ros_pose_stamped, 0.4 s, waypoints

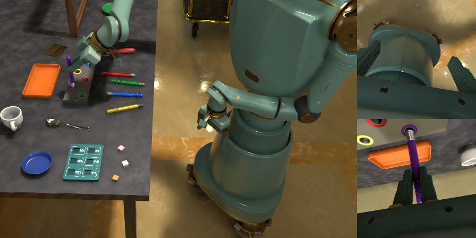R 620 -380 913, 56 -43 -71, 60 80 0, 12. L 284 -22 665, 0 0 -100, 0 -100 0, 110. Camera 1046 564 1712, -49 -50 -72, -76 65 7
right_pose: {position: {x: 0.6205, y: -0.3803, z: 0.9132}, orientation: {x: 0.293, y: 0.877, z: -0.123, w: 0.361}}
right_gripper: {position: 0.0125}
left_pose: {position: {x: 0.2839, y: -0.0225, z: 0.6647}, orientation: {x: -1.000, y: 0.000, z: 0.000, w: 0.000}}
left_gripper: {position: 0.1100}

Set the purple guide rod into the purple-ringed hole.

right_pose: {position: {x: 0.6199, y: -0.3805, z: 0.9070}, orientation: {x: 0.295, y: 0.876, z: -0.124, w: 0.361}}
right_gripper: {position: 0.0000}
left_pose: {position: {x: 0.2837, y: -0.0225, z: 0.6648}, orientation: {x: -1.000, y: 0.000, z: 0.000, w: 0.000}}
